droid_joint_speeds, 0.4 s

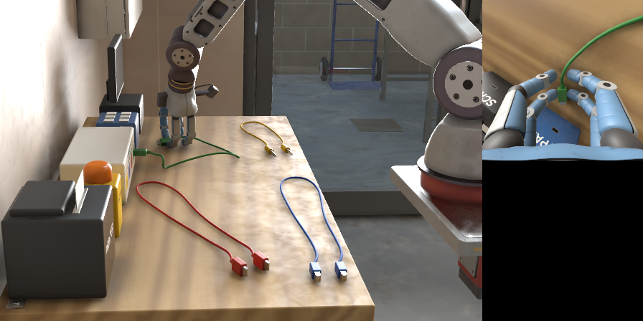R joints 40 50 89 -34 26 -120, 795 -496 20, 8 -39 -92, -31 87 -39, 14, tips 18 -15 146, 18 15 146, -18 15 146, -18 -15 147. Torso joints 387. Base. Camera 846 1181 536, -12 -94 -32, -99 12 1

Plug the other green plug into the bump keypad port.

[0.17, 0.30, -0.77, 1.15, 0.96, -1.20, 1.00, 0.000, 0.045, -0.020, 0.000, -0.063, -0.030, 0.000, -0.063, -0.031, 0.000, 0.058, -0.030, 0.000, 0.000, 0.000, 0.000]
